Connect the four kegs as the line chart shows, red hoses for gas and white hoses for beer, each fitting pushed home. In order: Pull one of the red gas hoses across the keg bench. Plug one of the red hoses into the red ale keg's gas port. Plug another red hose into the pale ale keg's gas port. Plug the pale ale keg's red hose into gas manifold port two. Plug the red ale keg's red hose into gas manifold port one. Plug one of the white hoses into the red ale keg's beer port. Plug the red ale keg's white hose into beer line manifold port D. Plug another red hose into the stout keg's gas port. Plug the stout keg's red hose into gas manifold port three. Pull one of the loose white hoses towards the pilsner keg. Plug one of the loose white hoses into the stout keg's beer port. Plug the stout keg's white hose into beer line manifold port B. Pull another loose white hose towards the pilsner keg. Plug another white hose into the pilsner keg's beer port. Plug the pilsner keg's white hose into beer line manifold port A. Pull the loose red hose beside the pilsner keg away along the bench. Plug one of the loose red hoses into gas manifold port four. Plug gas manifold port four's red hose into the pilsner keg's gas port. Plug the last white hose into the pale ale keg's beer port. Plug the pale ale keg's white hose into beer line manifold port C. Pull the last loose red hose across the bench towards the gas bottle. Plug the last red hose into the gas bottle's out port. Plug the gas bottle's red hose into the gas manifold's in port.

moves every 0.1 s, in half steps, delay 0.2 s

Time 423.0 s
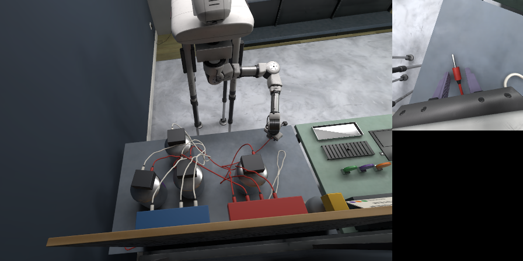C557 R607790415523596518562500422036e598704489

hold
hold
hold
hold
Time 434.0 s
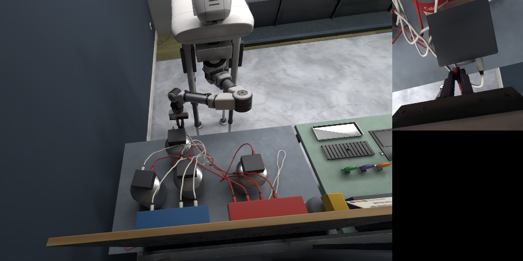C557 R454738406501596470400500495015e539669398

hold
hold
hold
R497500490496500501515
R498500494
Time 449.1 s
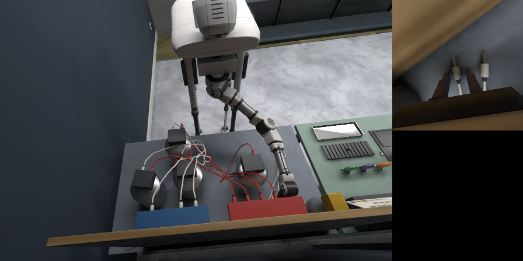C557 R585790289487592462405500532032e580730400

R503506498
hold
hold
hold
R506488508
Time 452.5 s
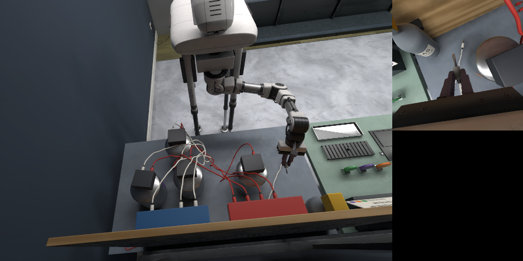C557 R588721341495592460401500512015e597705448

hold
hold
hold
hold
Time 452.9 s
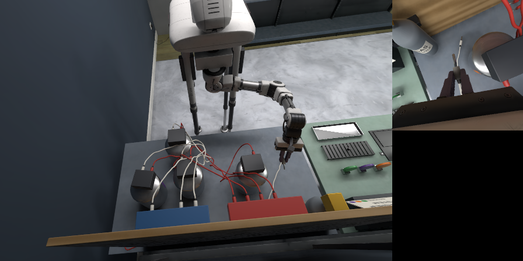C557 R588722342495592460401500512015e597705448

hold
R498480501
R494458505
R474440522500496500500
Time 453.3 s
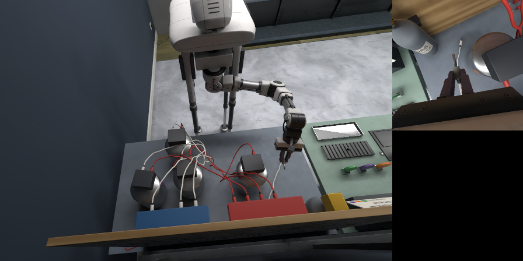C557 R588721342495592460401500512015e597704448

R451440544500492500500
R428454567500488500500e506480538
R412476579501488502500e505488546
R404500585501488502500e503502548
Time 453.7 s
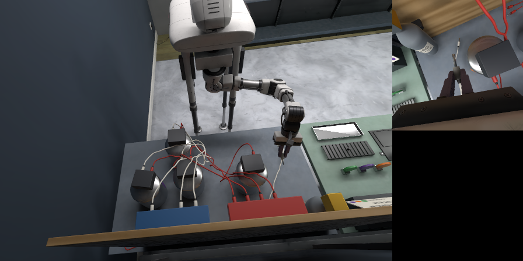C557 R581710348497591460400500508015e598699451

R402516583501486502500e501510542
R408542581501486502500e499526538
R414560575501488502500e498530541
R426584565501490502500
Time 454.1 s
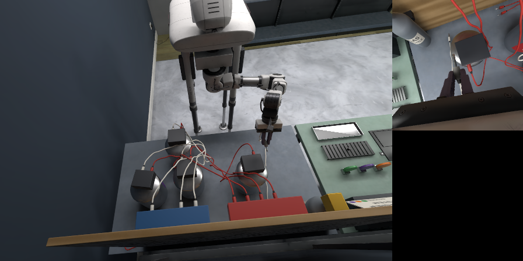C557 R562711365501591459400501498015e598701460

R437596550503492500500
R454596519501494502500
R470582490501496502500
R488556474e496522481
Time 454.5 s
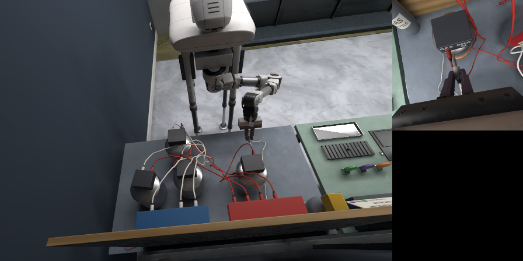C557 R548728377504592460400501492015e597711466

R498532471
R501512482
hold
hold
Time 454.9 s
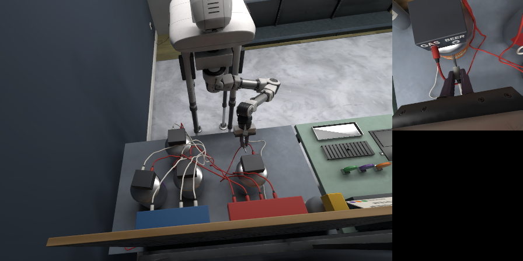C557 R546738372504592460400500490015e596714462

hold
hold
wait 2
R492498493503500500500
R488496487
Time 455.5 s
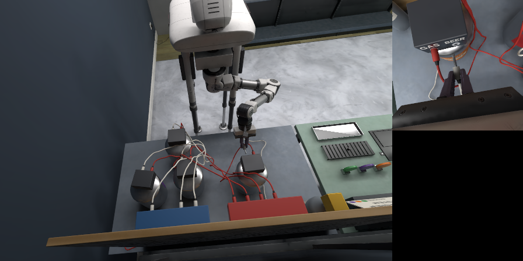C557 R546738372504592460400500490015e596714462

R488498484503500500500
R493498488
R498498487
R500500487
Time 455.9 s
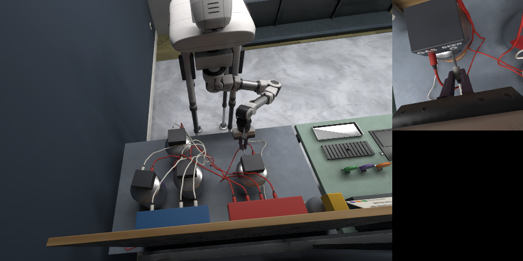C557 R544737369504592462400500490015e596713457

R502500486
R500500487
hold
R500500497
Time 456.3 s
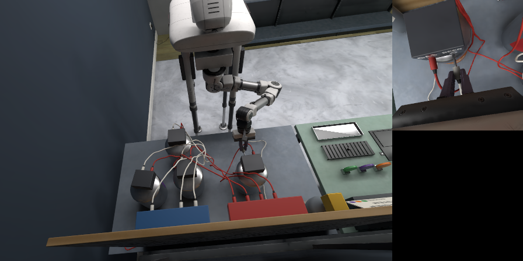C557 R544737366504592462400500490015e596713455

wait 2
R501500492
R502500483
R504498469
R505498464
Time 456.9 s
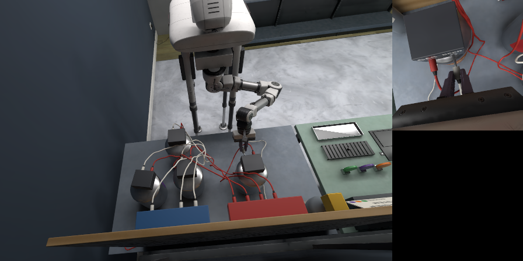C557 R544738365503593463400500490015e596713453

R505498466
R504500472
hold
R503500488
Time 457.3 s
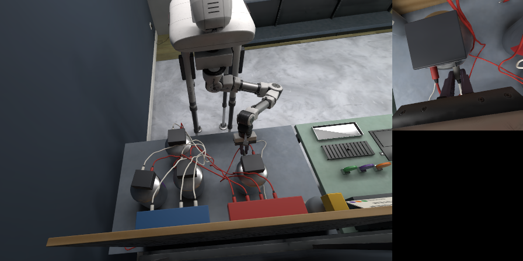C557 R544737361503593463400500491015e596712449

R504498495
hold
hold
R504498495
hold
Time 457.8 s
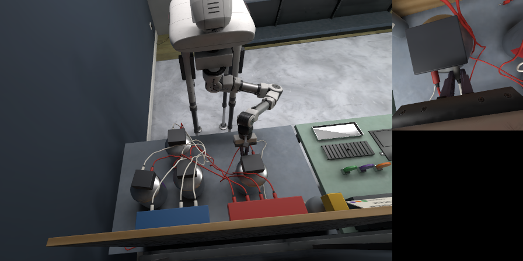C557 R544738359503593463400500491015e596712448

R504498492e502490499
Re502490499
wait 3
R500500500500500500500
hold
hold
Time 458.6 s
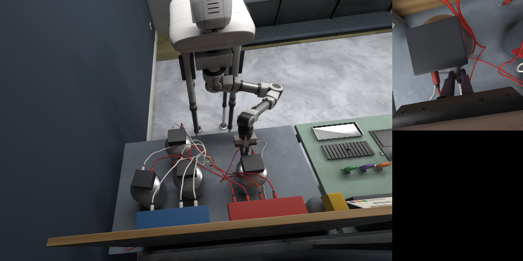C557 R544737359503593463400499491015e596711448

hold
R500500500
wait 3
R500500500500500500516
R503500498499500498500
R504498495
hold
hold
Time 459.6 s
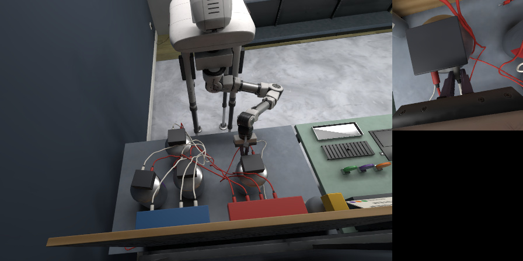C557 R544737359503593462400500491027e596711448

hold
R498482514
R502460529
R521436544500506500500
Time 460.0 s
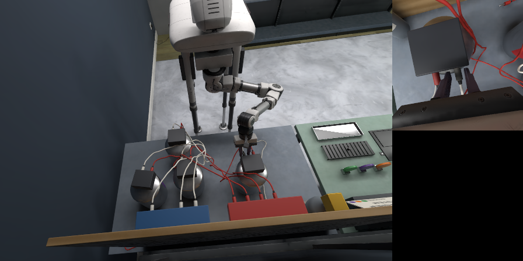C557 R544737358504593462400500491031e596710448

R546424551503514500504
R578426541507526500500
R602438523512534499512e506476551
R611466494514538499500e503478520
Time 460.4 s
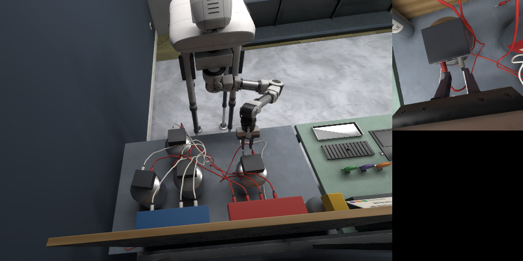C557 R550724367501593463400500497031e598706458

R604490472513538498515e502470496
R578506467510530497500e502474486
R552508473506520498500
R525504486
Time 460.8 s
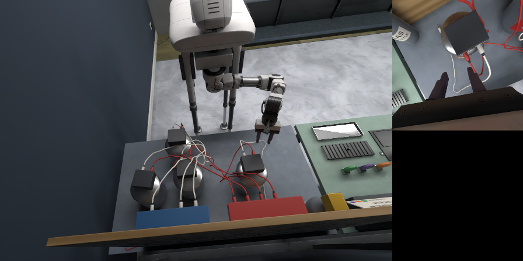C557 R571718365493596472403500523046e598701459

hold
hold
hold
B504503500
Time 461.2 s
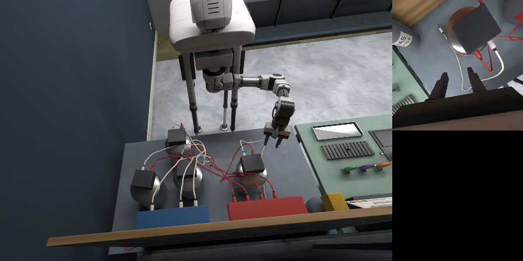C557 R576719363492596474404500529046e598700458

B514510500
B527519500
R504506495 B536526500
B538528500
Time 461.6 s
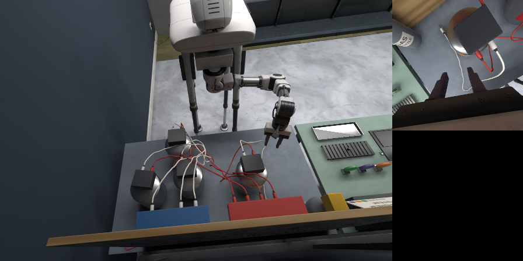C557 R578718360493596474404500529046e602700453

B532523500
B519513500
R497496502
hold
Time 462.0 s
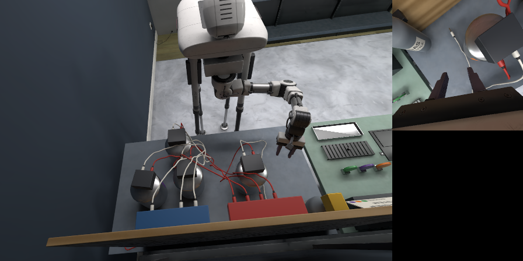C557 R590719346492596474404500529046e612700441

hold
hold
hold
hold
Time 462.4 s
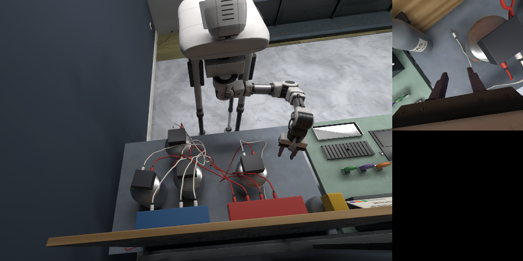C557 R590718346492596474404500529046e612700441

R499502498
R503520488500502500500
R507540472502506499500
R510568453504508499500
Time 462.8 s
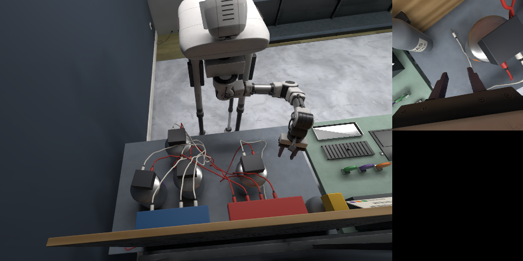C557 R590719346492596474404500529046e612701441

R512590439504510499500e492532453
R509610428503510498500e490536450
R505616426503510498500
R493622428503508498500
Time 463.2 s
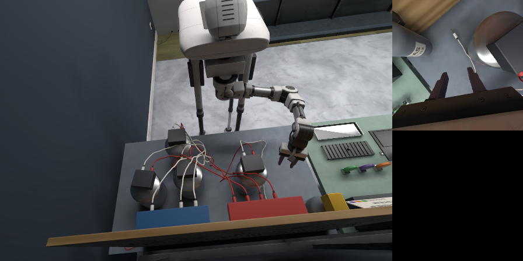C557 R592734336491597477406500535046e611707432

R486622431
R475618434499502498500e476546448
R468608434
R458586434
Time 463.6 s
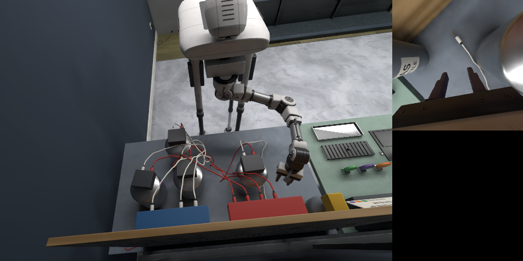C557 R590758321491598480408499539046e606717420

R450566437
R454542449
R465526464
R483510480
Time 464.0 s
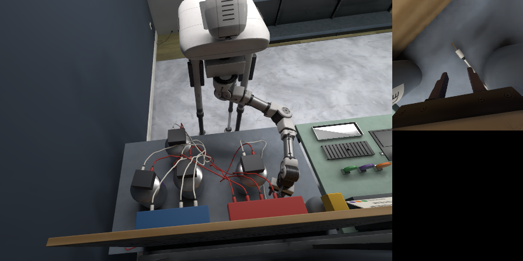C557 R582775308491597480408500539046e600723409

hold
hold
hold
hold
